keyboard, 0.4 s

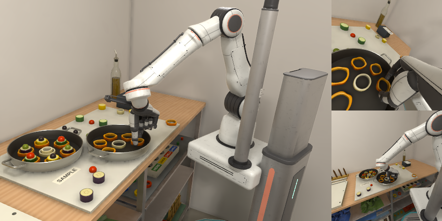R -76 544 1080, -1 100 0, 18 0 98, 27, tips 21 34 177, 22 101 178, 9 63 89, -15 60 80, -31 59 72. Base. Camera 599, 3 35 93, 100 -8 0

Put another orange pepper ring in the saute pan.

> d1 f14 x14 thumb 0 -8 2 index -1 8 1
